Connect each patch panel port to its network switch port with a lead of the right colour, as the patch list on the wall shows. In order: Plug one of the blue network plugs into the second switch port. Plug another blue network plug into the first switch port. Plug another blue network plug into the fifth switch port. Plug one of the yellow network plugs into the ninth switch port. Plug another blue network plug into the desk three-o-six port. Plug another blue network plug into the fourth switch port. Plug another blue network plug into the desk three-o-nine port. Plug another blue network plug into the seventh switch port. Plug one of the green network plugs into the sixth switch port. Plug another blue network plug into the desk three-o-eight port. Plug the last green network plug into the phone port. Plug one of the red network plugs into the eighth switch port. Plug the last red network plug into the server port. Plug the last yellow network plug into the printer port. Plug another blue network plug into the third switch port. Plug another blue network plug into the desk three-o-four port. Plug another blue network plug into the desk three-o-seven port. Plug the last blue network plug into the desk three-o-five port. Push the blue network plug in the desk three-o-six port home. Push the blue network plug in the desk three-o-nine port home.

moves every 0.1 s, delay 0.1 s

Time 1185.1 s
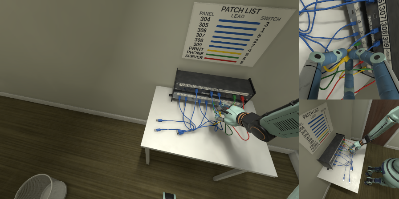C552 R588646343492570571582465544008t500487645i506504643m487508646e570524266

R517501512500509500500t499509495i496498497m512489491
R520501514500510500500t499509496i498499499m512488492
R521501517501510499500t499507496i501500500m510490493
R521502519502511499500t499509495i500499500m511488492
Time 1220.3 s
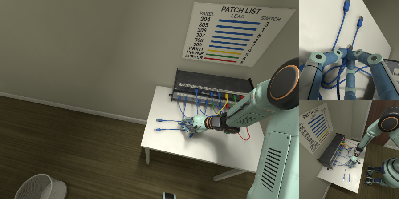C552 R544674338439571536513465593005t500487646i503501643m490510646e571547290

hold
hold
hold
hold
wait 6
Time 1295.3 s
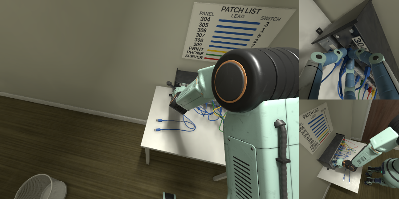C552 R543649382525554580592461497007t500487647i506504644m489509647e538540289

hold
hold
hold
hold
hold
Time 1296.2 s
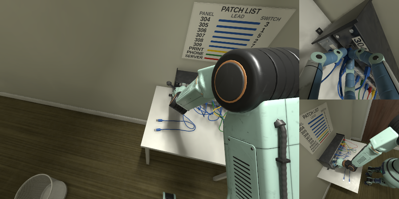C552 R543649382525554580592461497007t500487647i506504644m489509647e538540289

hold
hold
hold
hold
Rt499511495i494496496
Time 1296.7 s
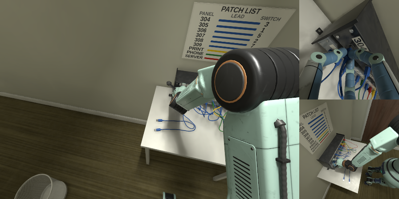C552 R543649382525554580592461497007t500487647i506504644m489509647e538540289

hold
hold
R500500502
R501500504
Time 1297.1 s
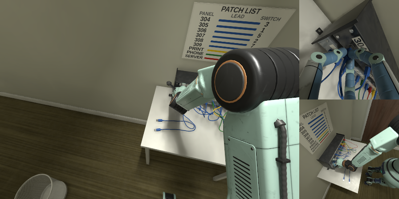C552 R543649382525554580592461497007t500486647i506503644m489509647e538540289

R501500505t499512494i493496496m513486491
R501500505t499514493i491495494m515485489
R501500505t499516492i490494493m517485487
Rt499516492i489494493m518484487
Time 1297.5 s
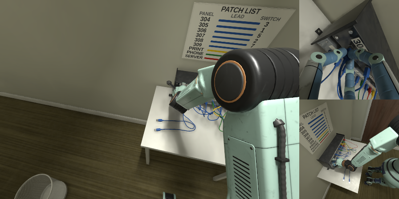C552 R544649383526554580592461497006t500486647i505503643m489508647e538540289

Rt499516491
Rt499516491
hold
R501502503501500502500
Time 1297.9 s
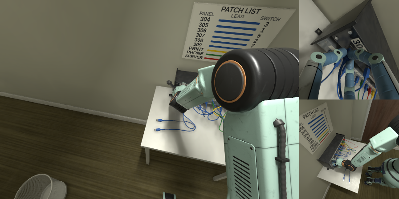C552 R544649383526554580592461497006t500487647i505502643m489508646e538540289

R501503503501500504500
R502503505
R502502506
hold
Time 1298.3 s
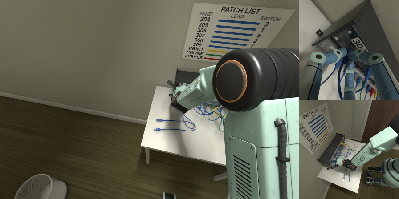C552 R544649384524554581593464497006t500487647i505502643m489508647e539540290

R501503506
hold
Rt499516491i491494494m519485486
Rt499517491
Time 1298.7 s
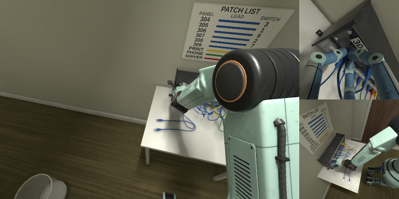C552 R544649384524554581593464497006t500487647i505502643m488508647e539540290

Rt499517491
Rt499517491m520485486
Rt499516491
Rt499516491
R501501504t499517491
Rt499517491i491494495
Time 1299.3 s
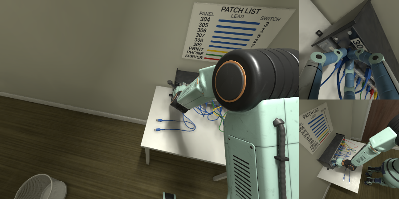C552 R544649384524554581593464497006t500487647i505502643m488508647e539540290

R501500505t499517491
R502500506t499517491
R502500507t499517491
R502500507501500500500t499516491i492495495
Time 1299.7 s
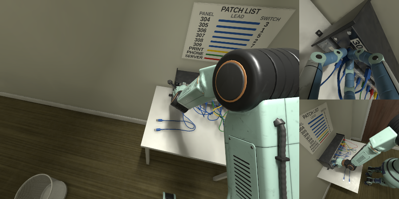C552 R544649384524554580593464497006t500487647i505502643m488508647e539540290

Rt498516491
Rt498517491
Rt498517491
Rt498517491i494496496
Rt498517491
Rt498517492i494496497
Rt498517491
Rt499514493i495496498m517487489
R501501504t499506497i498498499m508494496
R501501501t500499500i501500500m499500500
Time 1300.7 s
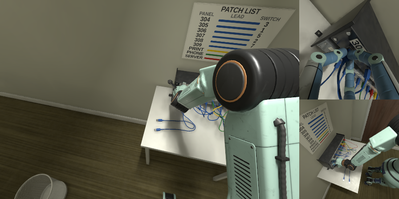C552 R544649384524554581593464497005t500487647i504502643m489508647e539540290

R500501500t500497500i502501500m498501500
R500500499t500496500i504503500m496502500
R499500494t500494499i509505501m495502499
R498500489t500496500i509506503m496500499
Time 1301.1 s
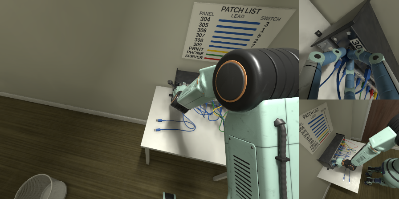C552 R544649383524554581593464497013t500483647i507503643m485511647e539540289

R497502488i508505503m497499499
R498504489i505504502
R499504493i503502501m500499500
Ri502501501m501499500
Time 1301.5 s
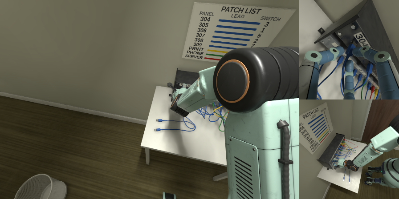C552 R543650379524554581593464497023t500480647i515509646m482511646e539539288

hold
hold
R502500500
R505501499m501499500
hold
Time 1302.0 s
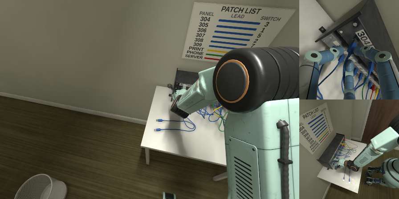C552 R544650378524554581593464497024t500480647i517510646m483510646e539539288

hold
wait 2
Rm499500500
Rt500510500i497498500m508495500
hold
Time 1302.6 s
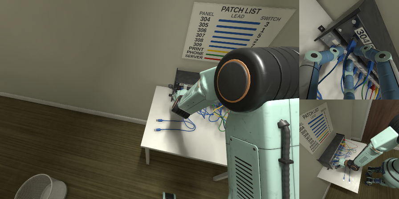C552 R544650378524554581593464497022t500481647i516509646m484509647e539539288

hold
Ri498499500
hold
Rt500503499
hold
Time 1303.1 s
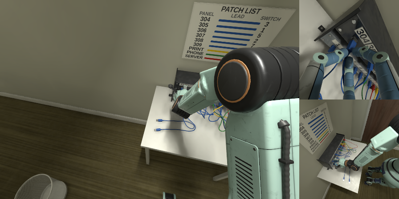C552 R544650378524554581593464497010t500489647i513508647m489506647e539539288

Rt500504498
Rt500504498
hold
hold
